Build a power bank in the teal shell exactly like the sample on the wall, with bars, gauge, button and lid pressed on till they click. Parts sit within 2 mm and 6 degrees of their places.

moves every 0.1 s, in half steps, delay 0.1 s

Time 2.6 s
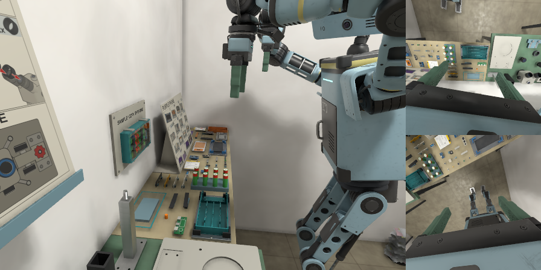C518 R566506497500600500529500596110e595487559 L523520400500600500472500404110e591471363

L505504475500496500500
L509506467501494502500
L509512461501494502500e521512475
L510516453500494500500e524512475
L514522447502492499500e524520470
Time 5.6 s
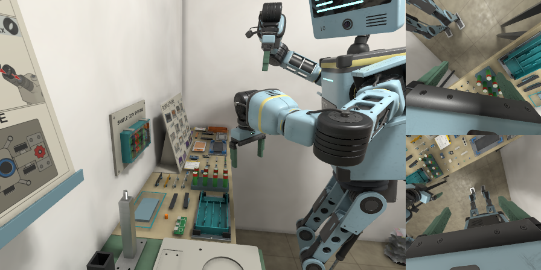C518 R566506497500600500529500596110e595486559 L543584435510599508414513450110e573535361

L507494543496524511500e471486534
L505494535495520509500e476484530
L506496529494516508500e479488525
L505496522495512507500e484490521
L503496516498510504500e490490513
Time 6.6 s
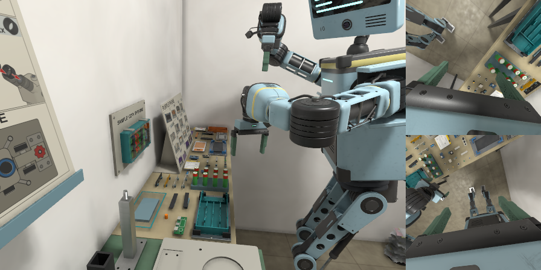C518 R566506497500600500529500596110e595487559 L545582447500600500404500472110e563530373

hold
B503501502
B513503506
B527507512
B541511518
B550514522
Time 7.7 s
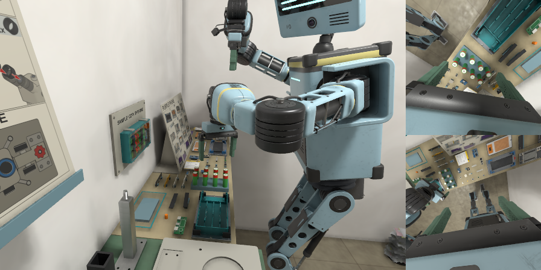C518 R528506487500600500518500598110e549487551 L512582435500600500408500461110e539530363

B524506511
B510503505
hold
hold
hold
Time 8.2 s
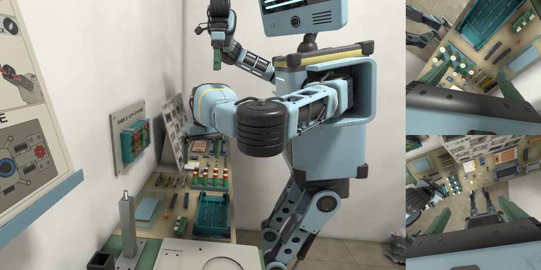C518 R515506482500600500514500599110e535487548 L502582430500600500409500458110e531530358

hold
hold
hold
hold
hold
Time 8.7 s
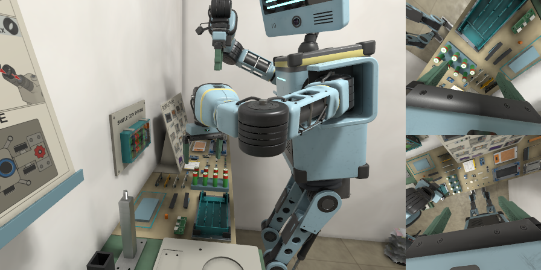C518 R516506482500600500514500599110e535487548 L502582430500600500409500458110e531530359

hold
L500484500500500500460
L498466501500502500460
L492446506500506500460
L486440514500512500460
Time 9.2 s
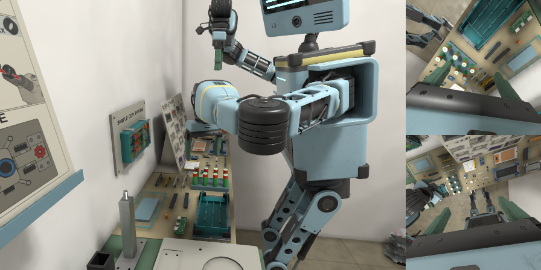C518 R516506482500600500514500599110e535487548 L502579430500600500409500458092e531529359

L475470526498522501460
L464514535497532500461
L459552539499534498500
L459574539500534500500
L462582536500532500500
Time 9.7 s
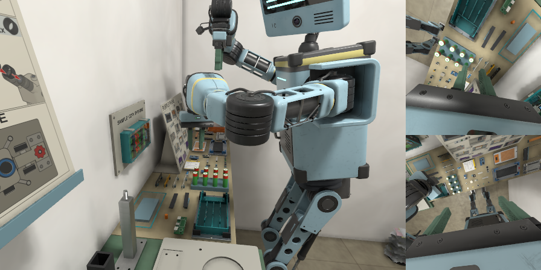C518 R516506483500600500514500599110e535487548 L493579438501600499402501483024e523530370

L465584534498530501500e483530540
L469586528500526503500e488530536
L473582524501520502500e493532532
L484566516501514502500
L492544506
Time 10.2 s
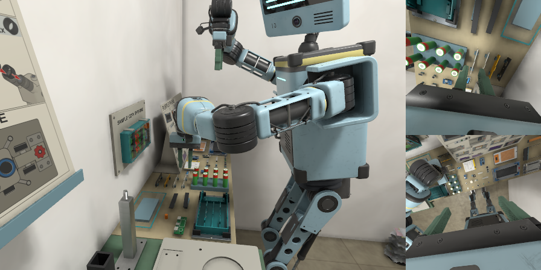C518 R516506482500600500514500599110e535487548 L485601446500600499400500507024e520539379

L497522503
hold
hold
hold
hold
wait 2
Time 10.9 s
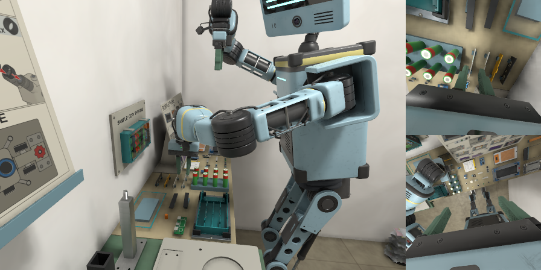C518 R516506482500600500514500599110e535487548 L484605446499600499400499508024e520540379

L503512497502500499500
L505524496
L505530496
L503526497
L502516499
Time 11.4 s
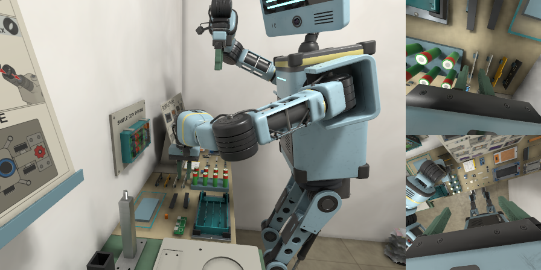C518 R516506482500600500514500599110e535487548 L485610446500600499400500508024e521542379

hold
hold
L500500500502500499476
hold
L500500500
hold
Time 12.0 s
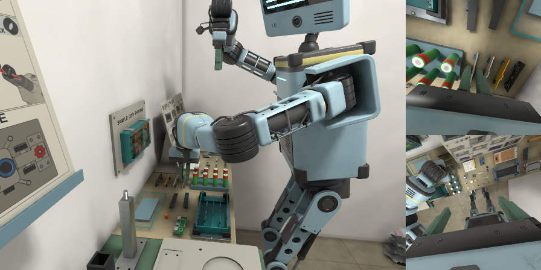C518 R516506482500600500514500599110e535487548 L485612445500600500400500508005e521543379

hold
hold
L500486500
L502470499
L504442489498506501500
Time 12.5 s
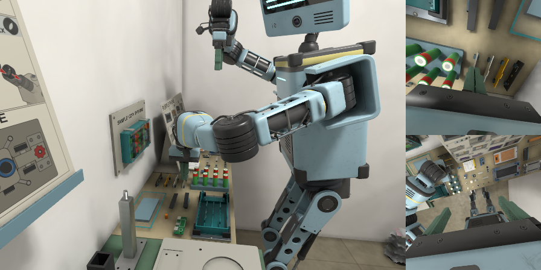C518 R516506482500600500514500599110e535487548 L485608446500600500400500508001e521542378

L508420475498516501500
L516420450498532501500
L526438427498546501500
L531464412498558501500e545466419
L534484402498564501500e558472416
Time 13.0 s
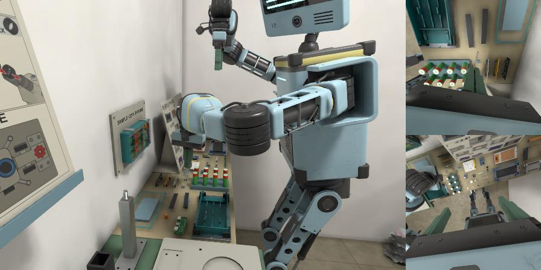C518 R516506482500600500514500599110e535487548 L491591430498600499409499542001e528532363

L535500398498566501500e569480417
L535508398496566501500
L535516401496566501500
L535520401497568503500
L535522401498568501500
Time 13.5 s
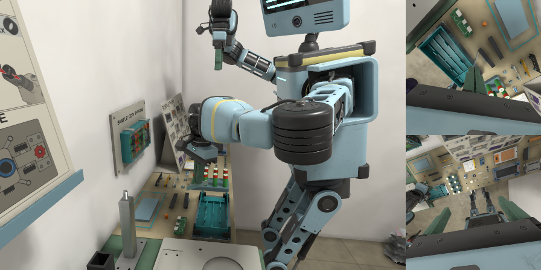C518 R516506482500600500514500599110e535487548 L500593405496600499447499585001e544528346

L534524402498566501500
L530524408497562503500
L528524417497556503500
L521520441498540501500
L510516465500522500500
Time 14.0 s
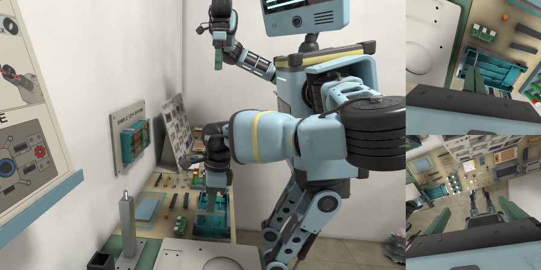C518 R516506482500600500514500599110e535487548 L509599379493600500504500600001e570523332

L504510483500510500500
L501504494500504500500
hold
L500500500
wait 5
L499502498
L497506497499502498500
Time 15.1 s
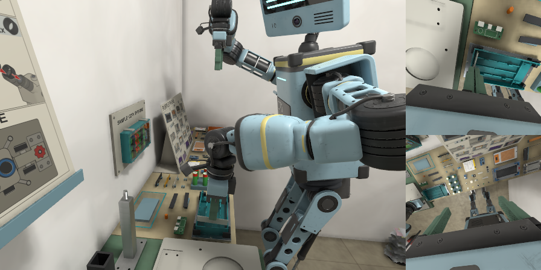C518 R516506482500600500514500599110e535487548 L510601377493600501509500600001e572522332

L499508498
L500508500500500500500
L503506500501500502500
L504506499503500503500
L503508497500500500500
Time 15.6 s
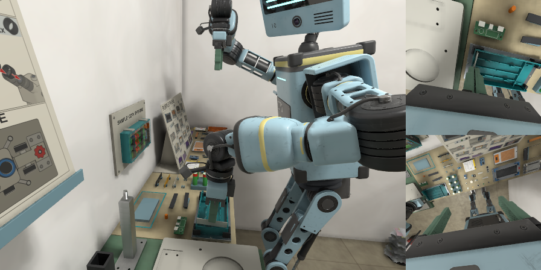C518 R516506482500600500514500599110e535487548 L510603376493600501509500600001e572523332

L499512498499500496500
L499514498498500491500
L499514498497500490500
L500510500
L500508500
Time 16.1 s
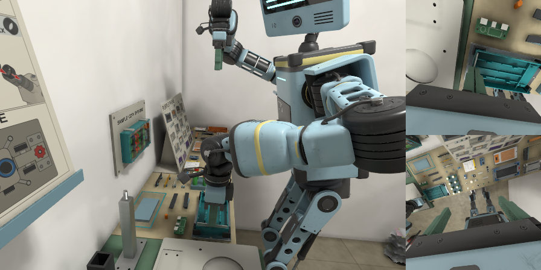C518 R516506482500600500514500599110e535487548 L510606376498600500509500600001e569524333

L500506500
hold
L500500500
hold
hold
L500500500500500500511
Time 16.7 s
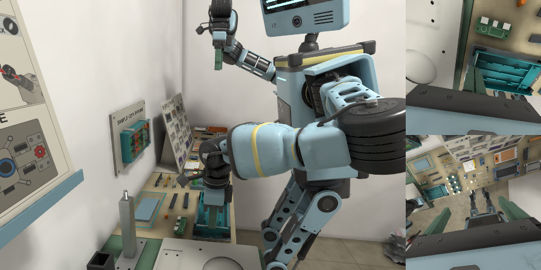C518 R516506482500600500514500599110e535487548 L510607376499600499509501600001e568525333

hold
hold
hold
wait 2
L502492509502494499515
L507484521505486493500
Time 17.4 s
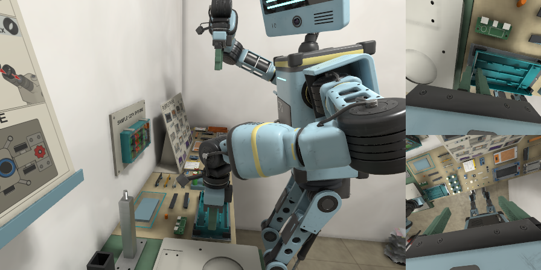C518 R516506482500600500514500599110e535487548 L510607376499600499509501600012e568525333

L514478543510468487500
L521478563516452482500
L524480576519444476500
L527482584522440474500
L527482586522440474500
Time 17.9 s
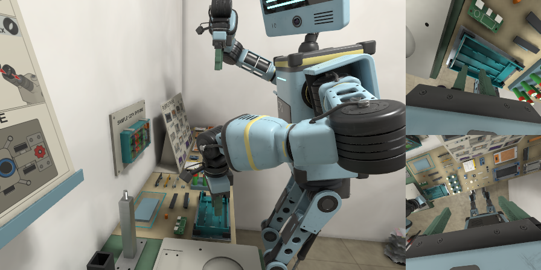C518 R516506482500600500514500599110e535487548 L514602390510599513474490596027e564526335

L524482586522440474500e485502507
L523482587522438474500e488498505
L522482586521438475500
L523486585522438474500
L522486586522438474500
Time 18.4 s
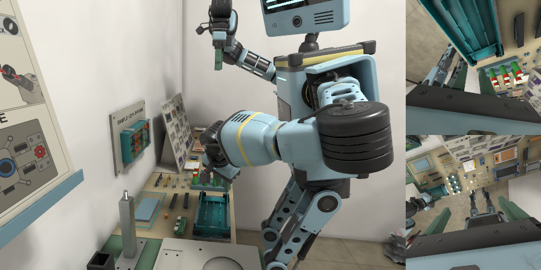C518 R516506482500600500514500599110e535487548 L521597416516588544419486557027e561527336

L518492581522440477500
L516498573519446479500
L512506552514462483500
L505512532510478490500
L503510513505490496500
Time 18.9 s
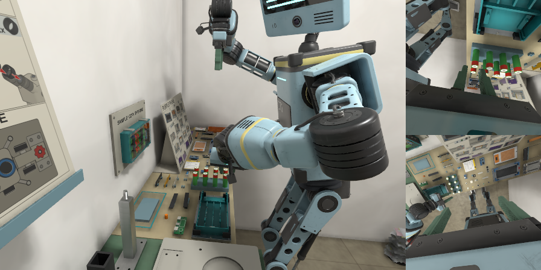C518 R516506482500600500514500599110e535487548 L525596435507577564401498512027e559531337

hold
hold
hold
hold
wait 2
L496512498500498500500
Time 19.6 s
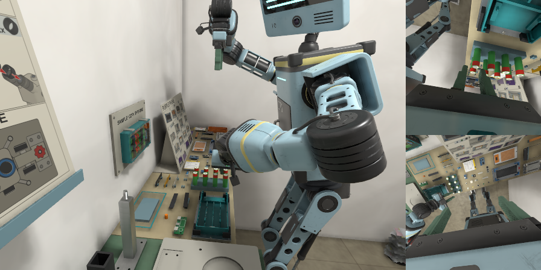C518 R516506482500600500514500599110e535487548 L525597436505576565400499510027e559531337

L492522499500498497500
L494526499
L497524500
L500516500
hold
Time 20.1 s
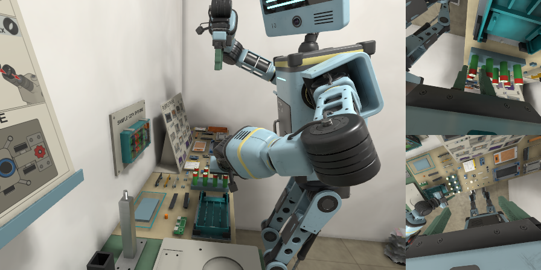C518 R516506482500600500514500599110e535487548 L524603436506575565400500509027e558533338

hold
L500500500500500500473
hold
hold
hold
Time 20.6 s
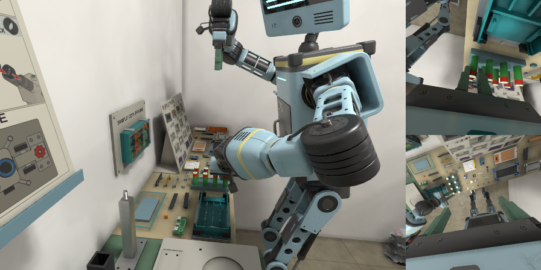C518 R516506482500600500514500599110e535487548 L524603436506575565400500509017e558533338

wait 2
L500484500
L499466496497500500500
L491456479484500503500
L481458458468500505500
L473472445455500506500
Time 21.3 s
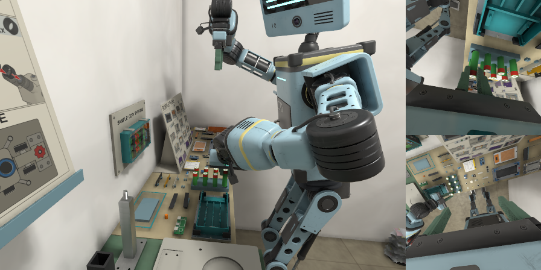C518 R516506482500600500514500599110e535487548 L522596432505581559400499509017e559530337

L468488436449500504500e472482513
L463496430445500506500e466484515
L463498427444500507500
L466502427443498506500
L464502428444498507500
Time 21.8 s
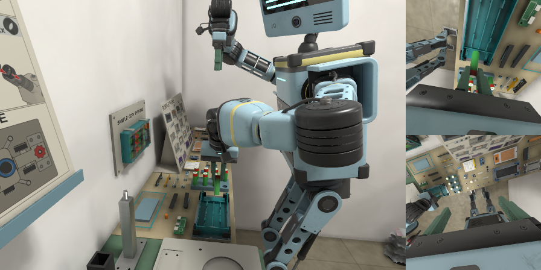C518 R516506482500600500515500599110e535487548 L514593414501599514400500509017e553526340

L463504430445500506500
L464508431444500505500
L467514431445500506500
L468520436450500505500
L477528457464500504500
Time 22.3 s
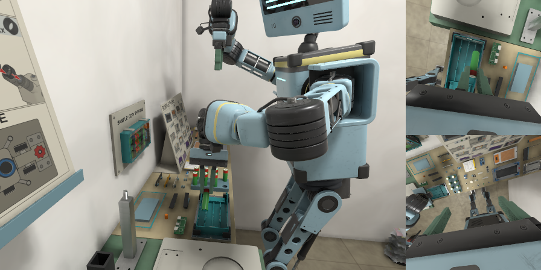C518 R516506482500600500514500599110e535487548 L505595395496593464400499508017e542527347

L489530478478500502500
L497520490
Le497496503
L500502500
hold
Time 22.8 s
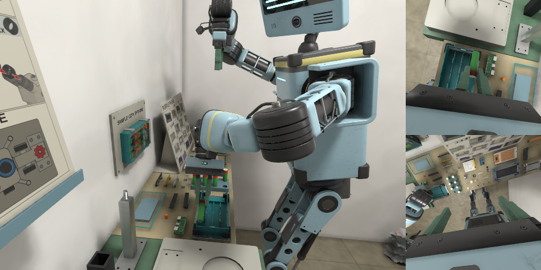C518 R516506482500600500514500599110e535487548 L503599390496587452400500508017e538529351

hold
hold
hold
L503508500497500500500
L503516500
L501522502497500500500
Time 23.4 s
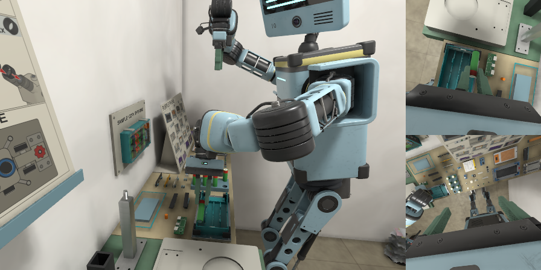C518 R516506482500600500514500599110e535487548 L503600390496587451400500508017e538530351

L500522503497500500500
L501520502
L500516500
L500510500
hold
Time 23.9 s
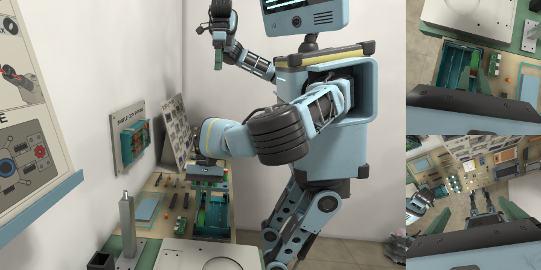C518 R516506482500600500514500599110e535487548 L503606390496586449400500508017e537532353

hold
L500500500502500499510
L500500500502500499506
hold
hold
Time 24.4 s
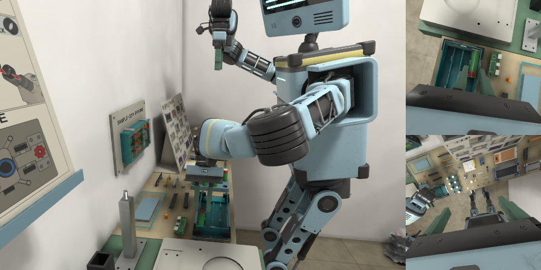C518 R516506482500600500514500599110e535487548 L503606390496586450400501508023e537532353

L500500500
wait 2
L502490506504500499504
L504480515512500498500
L510476534527500498500
L515480553539500497500
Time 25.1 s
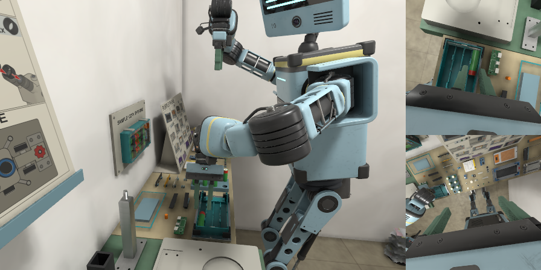C518 R516506482500600500514500599110e535487548 L503604392497588453400501508027e538531352

L517484561546500496500
L518488566550500495500
L519490564552502494500
L519492564552502494500
L518492566550500495500e529494479
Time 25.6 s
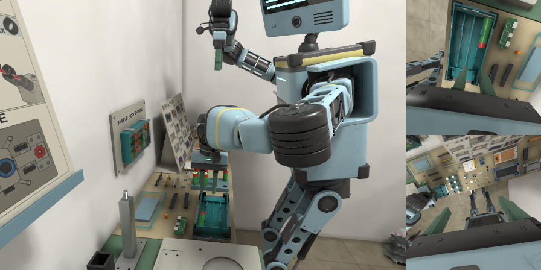C518 R516506482500600500514500599110e535487548 L508600408500600495400500509027e545529346

L519492567551500496500
L519492567553502495500
L519492564552502494500
L518490563550500495500
L517494558547500495500
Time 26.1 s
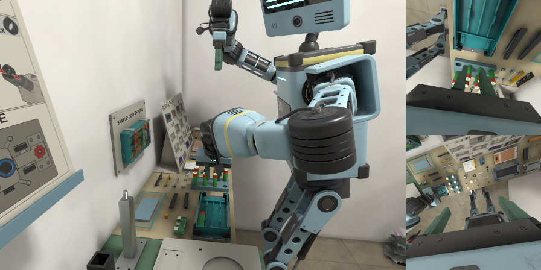C518 R516506482500600500514500599110e535487548 L512597426503591541400499509027e552530341

L514500545536500496500
L506504529524500498500
L503504513513500500500
hold
hold
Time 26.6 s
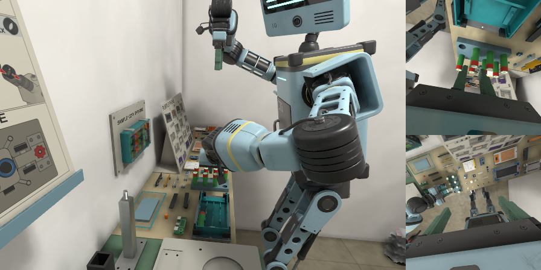C518 R516506482500600500514500599110e535487548 L515597437505575566400499509027e554533340

hold
hold
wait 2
L497512500499500498500
L497524500
L499528498500500497500
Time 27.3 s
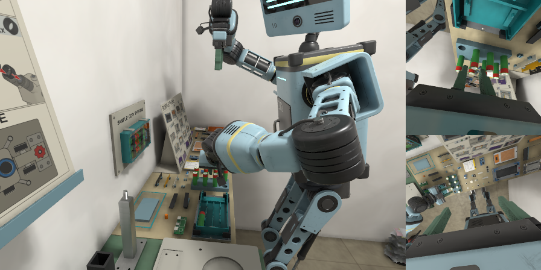C518 R516506482500600500514500599110e535487548 L515600437505576565400499509027e554534341

L499524498
L500514500
hold
hold
L500500500500500500473
hold
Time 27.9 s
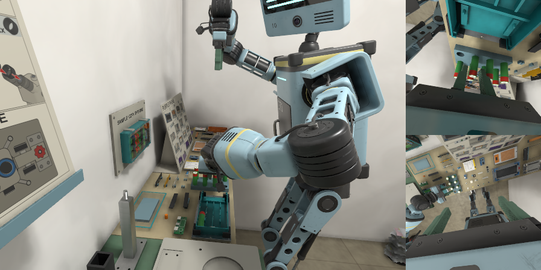C518 R516506482500600500514500599110e535487548 L515603436506575565400500509027e553536341

hold
hold
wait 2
L500484500
L499468496496500501500
L495458478484500503500
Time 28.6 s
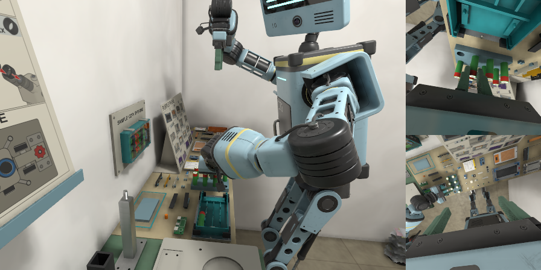C518 R516506482500600500514500599110e535487548 L514601436506576565400500509017e554534341

L496458457468500503500
L491470442455500506500e493466498
L489486434448500506500
L488496429445500506500
L489500426444500505500
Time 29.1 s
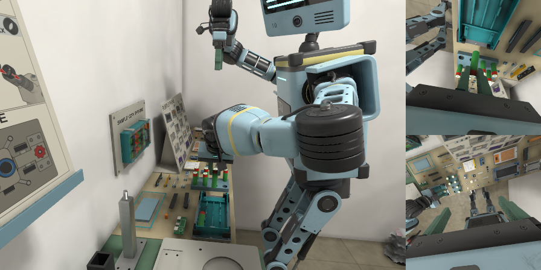C518 R516506482500600500514500599110e535487548 L513593423502594534400499509017e552527341

L487502425444500505500
L487502425445500506500
L487504428445500506500
L487506428444500507500
L488514429445500506500e468504524
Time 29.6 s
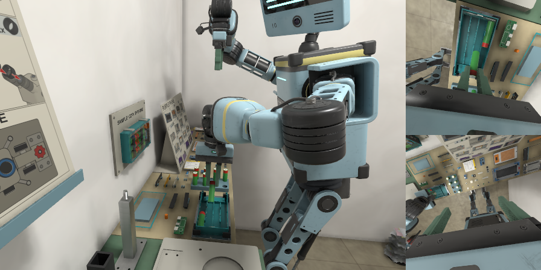C518 R516506482500600500514500599110e535487548 L510593402498599484400500509017e546527345

L491522435450498505500
L493528454464500504500
L497530474480500501500
L500520490490500500500
hold
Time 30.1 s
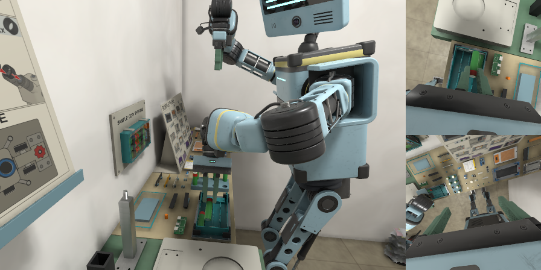C518 R516506482500600500514500599110e535487548 L508599390496588452400500508017e541530349

hold
L500500500
hold
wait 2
L500508500496500501500
L501516502492498499500
